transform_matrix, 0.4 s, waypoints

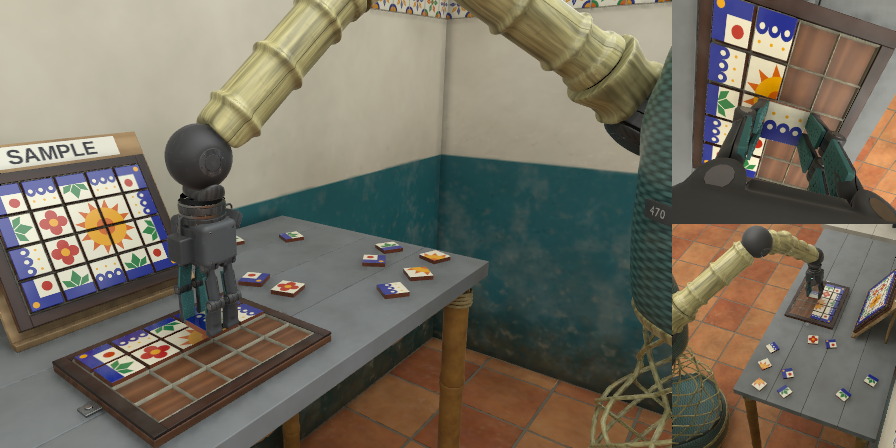R 851 -37 74, 3 -5 -100, -71 70 -6, 49. Base. Camera 723 671 410, -8 -96 -28, -100 9 -1
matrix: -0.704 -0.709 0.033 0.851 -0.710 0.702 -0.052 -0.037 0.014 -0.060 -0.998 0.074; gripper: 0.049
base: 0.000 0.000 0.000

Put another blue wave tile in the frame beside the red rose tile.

matrix: -0.697 -0.714 0.062 0.918 -0.717 0.695 -0.058 0.045 -0.002 -0.085 -0.996 0.065; gripper: 0.041
